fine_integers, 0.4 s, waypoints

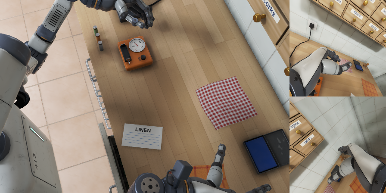R 506 -180 322, 83 41 -37, 43 -90 -4, 96, tips 15 -12 123, 21 106 124, 4 106 125, -13 107 122, -28 104 102. L 442 293 239, 32 -85 -42, -94 -35 1, 25, tips 55 -31 119, 21 -68 125, 4 -74 125, -13 -68 122, -31 -92 109. Camera 268 -234 981, 13 39 -91, 95 -32 0
50609,-17964,32176,-23397,-4889,-15714,9600,1492,-1200,12307,2113,10562,12425,393,10631,12533,-1256,10666,12164,-2816,10434,10224,44160,29265,23905,18332,-12579,11630,2496,5451,-3095,11907,2116,-6769,12521,406,-7413,12532,-1259,-6768,12208,-3143,-9161,10858

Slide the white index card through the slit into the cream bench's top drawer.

50605,-17955,33974,-23398,-4884,-15717,9600,1492,-1200,12307,2112,10562,12425,393,10631,12533,-1256,10666,12164,-2816,10434,10224,44168,29273,25708,18330,-12578,11634,2402,6767,-3226,11312,2120,-6724,12508,402,-7397,12472,-1254,-6748,12203,-3029,-8785,10974
